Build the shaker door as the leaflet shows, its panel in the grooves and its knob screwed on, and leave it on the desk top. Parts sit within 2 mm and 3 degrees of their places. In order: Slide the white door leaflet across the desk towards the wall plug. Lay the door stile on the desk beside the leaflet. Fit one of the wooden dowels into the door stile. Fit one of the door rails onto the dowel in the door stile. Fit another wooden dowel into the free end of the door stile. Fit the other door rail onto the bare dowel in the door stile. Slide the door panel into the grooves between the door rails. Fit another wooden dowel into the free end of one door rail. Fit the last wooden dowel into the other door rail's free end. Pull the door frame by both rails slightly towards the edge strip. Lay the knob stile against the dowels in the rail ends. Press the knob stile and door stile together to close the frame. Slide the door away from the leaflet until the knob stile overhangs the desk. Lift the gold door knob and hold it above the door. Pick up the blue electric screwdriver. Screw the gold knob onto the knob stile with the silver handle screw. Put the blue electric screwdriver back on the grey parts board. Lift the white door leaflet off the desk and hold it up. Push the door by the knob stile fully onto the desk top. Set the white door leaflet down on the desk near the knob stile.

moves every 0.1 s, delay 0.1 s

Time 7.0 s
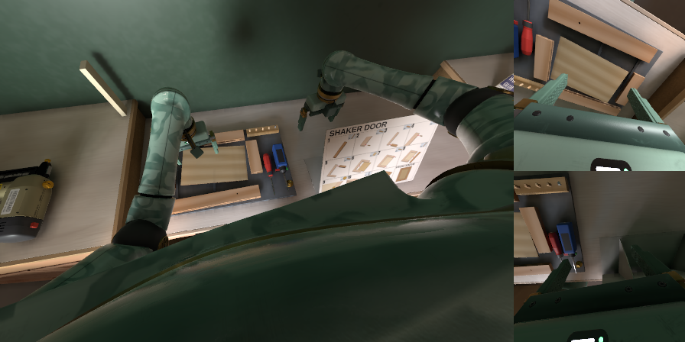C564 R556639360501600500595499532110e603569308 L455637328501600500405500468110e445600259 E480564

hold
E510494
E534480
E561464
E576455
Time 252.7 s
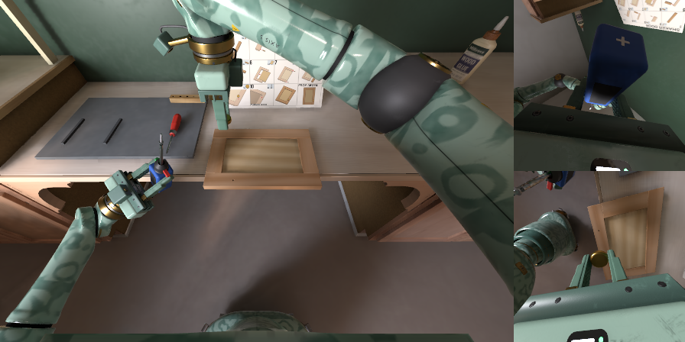C553 R486569334500600500502500600030e547535303 L447595321580462547441467574042e403607224 E500553

L511511460486516476500e582519487
L522524480491510485500e565512502
L534537500497505494500e540507515
L539543511
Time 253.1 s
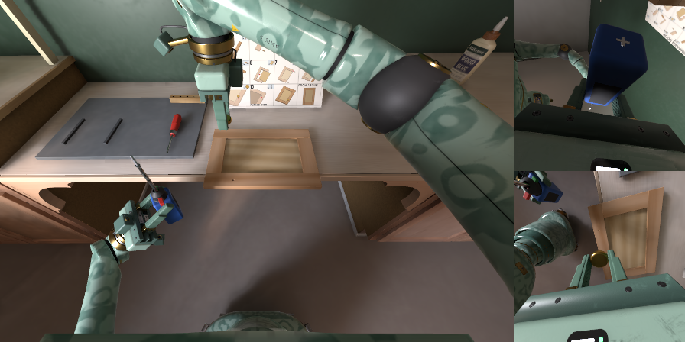C553 R486569335500600500502500600030e547536303 L451602306573446542450500587042e433615217 E500553

L538544512
L538543511
L537544511
L536545512e516498539
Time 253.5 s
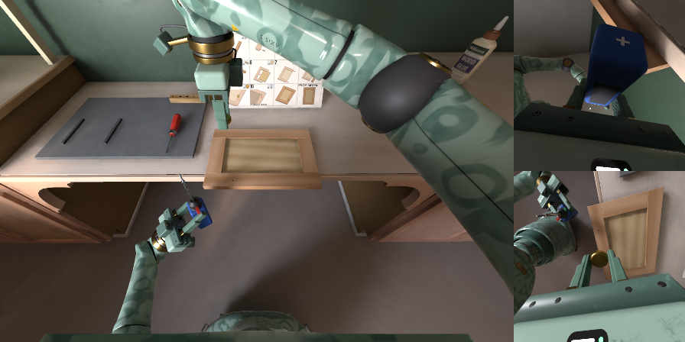C553 R486569334500600500502500600030e547535303 L469623311573445540452500588042e443616230 E500553

L533540510e514495542
L522523506e508496527
Le503499509
hold
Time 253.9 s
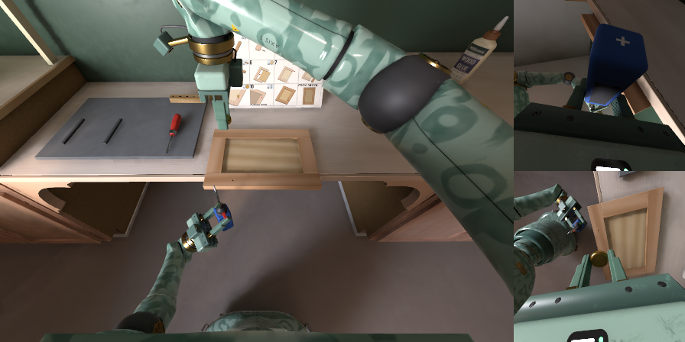C553 R486569334500600500502500600030e547536303 L479636314573445540452500588042e446615241 E500553

L500499499
L500500499
R500504500e502498502 L500504499e500504500
R500511500e505500504 L500510500e501511499
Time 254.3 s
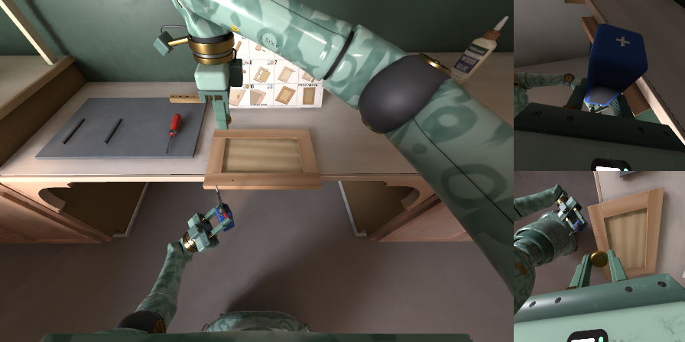C553 R486569334500600500502500600030e547536303 L480637314574445540452501588042e447615241 E500553

R500518500499500500500e507505507 L500517500e502519498
R500522500e507511509 L500522500e502523498
R501527500e507515510 L500526499499500499500e501524501
R501528500e506517510 L500527500e500523504
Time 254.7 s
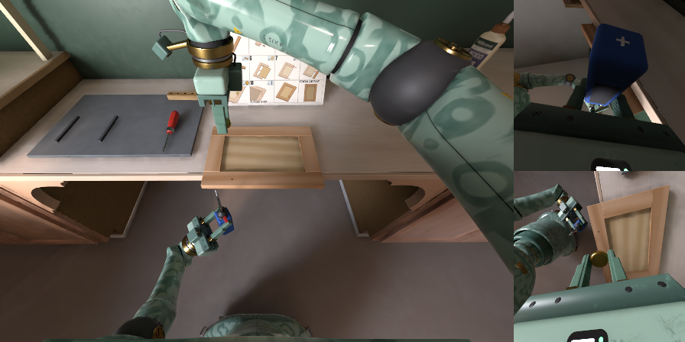C553 R485570332500600499502501600030e550531302 L479637311574446540452501588042e447615238 E500553

R500524500e505516509 L501524500500500500500e500523502
R500521499e504516509 L500521500e501523499
R500521499e504516509 L500520499e501523497
R500521499e504516509 L500521499e501523498
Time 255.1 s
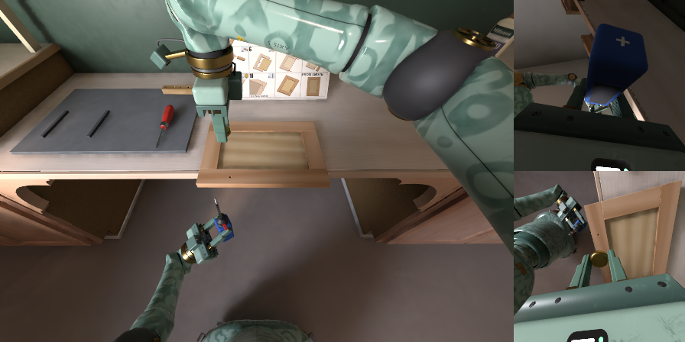C553 R485571327500600499502501600030e552529301 L479639306573446541452501588042e447616234 E500553

R500520500e503515509 L500521500e501523498
R500520499e503515509 L500520500e502523498
R500521499e503516509 L501520500e501523498
R500521499e503516509 L501520500e501523498
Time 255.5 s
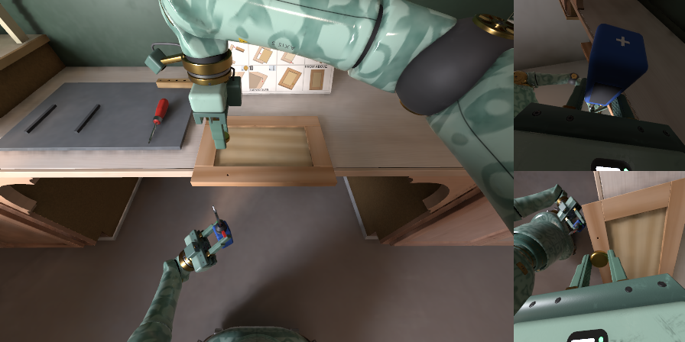C553 R485571321500600499502501600030e554526300 L479638299573446541452501588042e447617228 E500553

R501520499e503515509 L500520500e500523499
R501520498e503513509 L500520499e500522499
R500518498e503511508 L500518499e499521498
R500513498e502508507 L500513500e500521495
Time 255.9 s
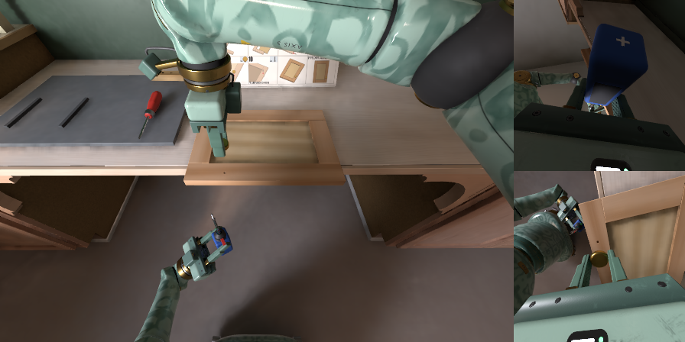C553 R485570316500600499502501600030e555522298 L479637295573446541452501588042e447615222 E500553

R500506498e501503505 L500507500501500500500e501516494
Re500498501 Le500508497
R500498498501500500500 L500498500
hold
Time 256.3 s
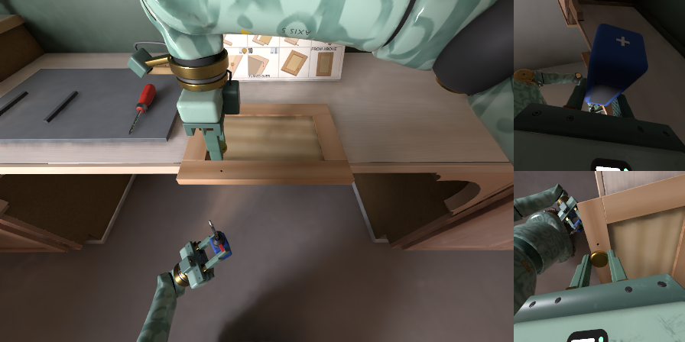C553 R485566311500600499502501600030e556516296 L479634291573445540452501588042e447614216 E500553

hold
hold
R499509499 L507497512
R498517498 L514494525
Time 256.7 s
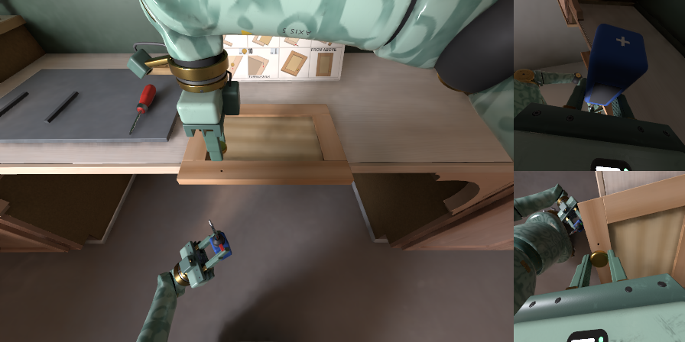C553 R485567311500600500502500600030e556517296 L479634291573445540452501588042e447615217 E500553

R499521499 L517492532
R499518499 L517493531
R499514498 L516492530
R499511499 L515491527
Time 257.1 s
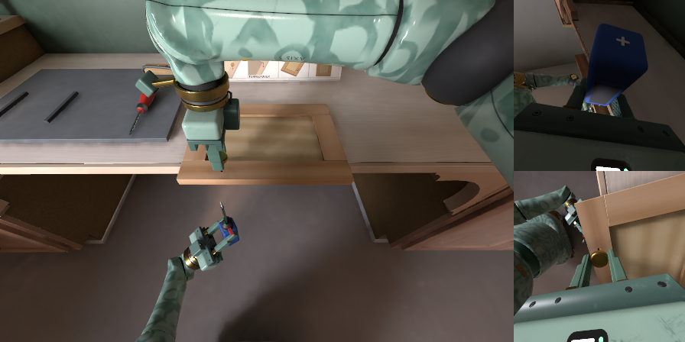C553 R485574311500600500502500600030e556521297 L485632302573445540452501588042e450615226 E500553

R500508499 L509489517
R500505499 L504488507
R500502499
L500496499
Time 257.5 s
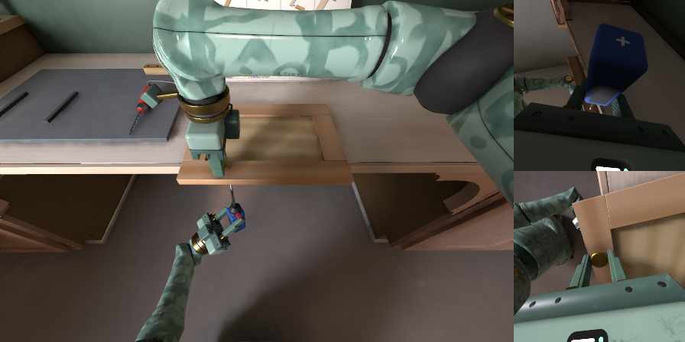C553 R484578311500600500502500600030e556524298 L489628310574446540452501588042e453614231 E500553

hold
hold
hold
hold
hold
